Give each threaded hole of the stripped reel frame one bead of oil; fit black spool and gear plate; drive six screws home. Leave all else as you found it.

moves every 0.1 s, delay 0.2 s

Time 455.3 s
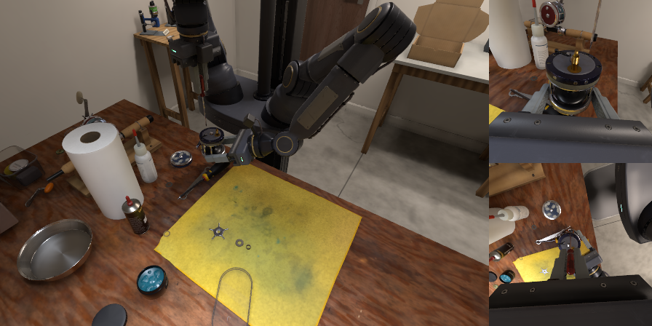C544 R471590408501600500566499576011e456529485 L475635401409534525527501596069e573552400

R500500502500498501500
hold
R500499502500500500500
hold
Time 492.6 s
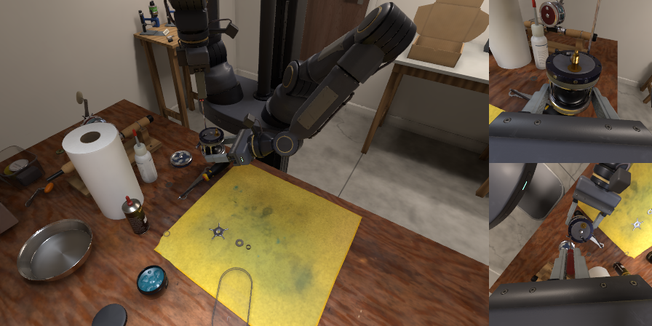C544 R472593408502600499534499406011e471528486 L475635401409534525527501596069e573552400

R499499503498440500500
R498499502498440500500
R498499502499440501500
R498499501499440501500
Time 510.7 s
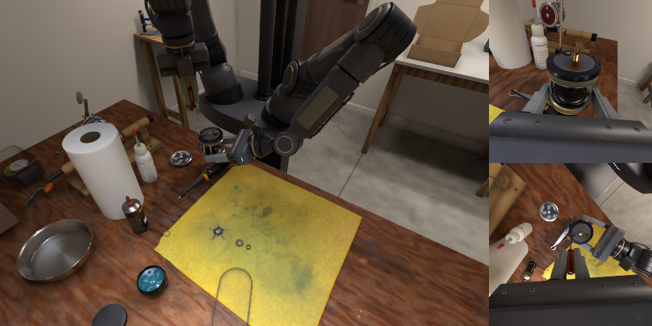C544 R467593399506600498593495536011e458531479 L475635401409534525527501596069e573552400

R500499500496439501500
R500500500497440501500
R500499500497441501500e492504496
R500499500496440501500
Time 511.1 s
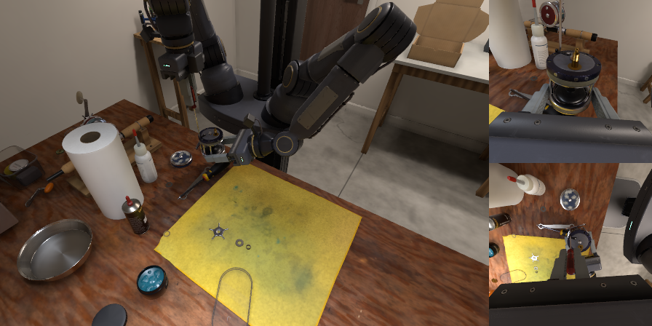C544 R466593399506600498529500596011e452532478 L475635401409534525527501596069e573552400

R501499500496439501500
R501500501496440501500
R501499501496440501500
R501499501496440501500
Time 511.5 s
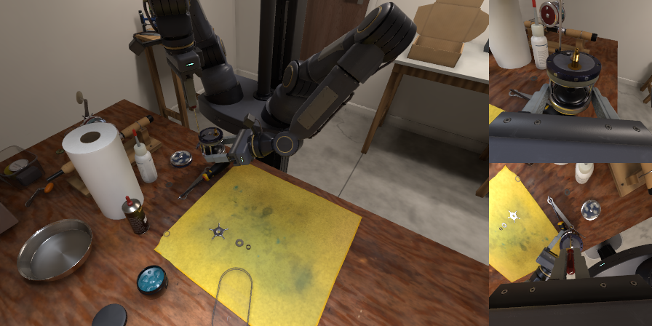C544 R467593398506600498443505582011e447534476 L475635401409534525527501596069e573552400

R501499501497445501500
R501499501498465500500
R500499501499487500500
hold
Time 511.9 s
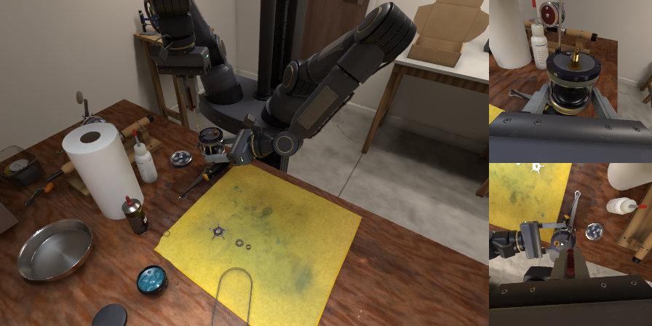C544 R467593398506600498401506510011e443536474 L475635401409534525527501596069e573552400

hold
R500503502
R500505502500503499500
R500504502501524499500
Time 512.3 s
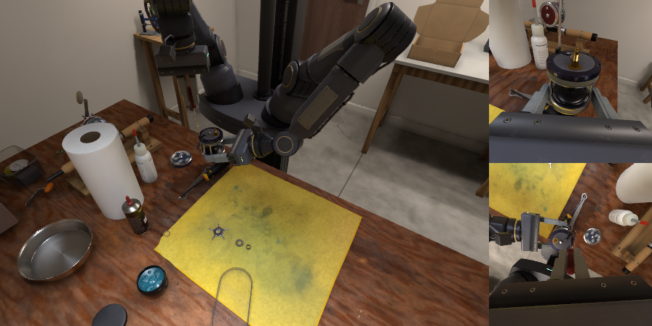C544 R467593397506600498400506498011e442537474 L475635401409534525527501596069e573552400

R499501502503547499500
R499500502504558499500
R499501503504560498500e513494504
R499501503503560498500
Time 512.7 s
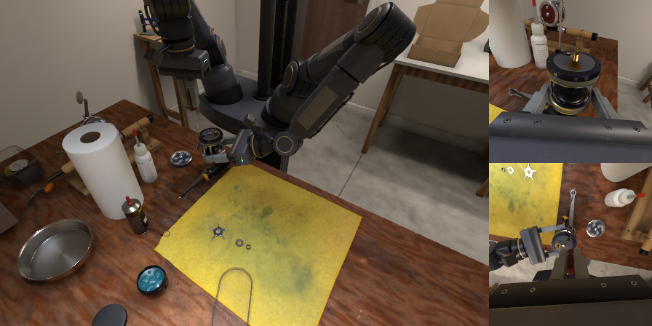C544 R467594398506600498410506543011e443536475 L475635401410534525527500596069e573552400

R499501503504560499500
R499501503504560499500
R500501503504561498500
R500501504504562498500
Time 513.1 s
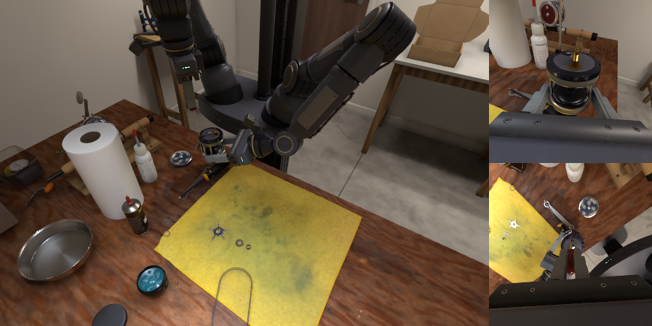C544 R466594398506600498476503597011e449534477 L475635401410534525527500596069e573552400

R501501504504561499500
R501501504504561499500
R502501503504561498500
R502501503504561498500e517498501
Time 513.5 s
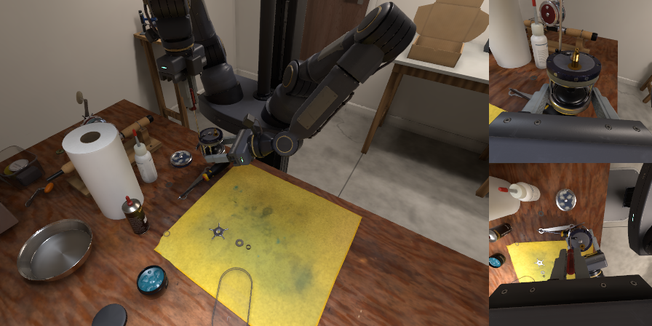C544 R467594399506600498562498579011e453532478 L475635401410534525527500596069e573552400

R502501502504561499500
R502501502504562499500
R502501502504561498500
R501501501504560498500
